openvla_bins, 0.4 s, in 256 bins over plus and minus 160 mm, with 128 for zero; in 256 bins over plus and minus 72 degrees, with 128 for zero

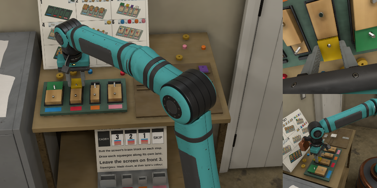R -240 -43 1740, 1 73 69, -100 5 -4, 39. Camera 1211, -1 -73 -69

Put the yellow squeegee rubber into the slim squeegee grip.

128 132 131 128 128 128 67
